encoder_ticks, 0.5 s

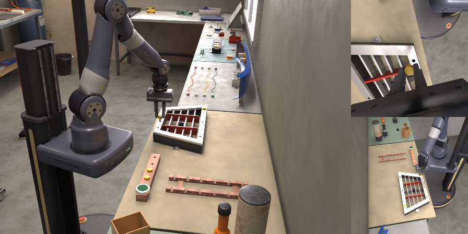R joints -63 25 110 0 45 -44, 214 306 903, 0 0 -100, -96 -28 0, 20. Torso joints 486. Camera 864 -977 1579, -37 82 -43, 91 42 2
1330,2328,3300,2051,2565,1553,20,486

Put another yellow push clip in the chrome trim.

1189,2462,3085,2051,2646,1694,0,486
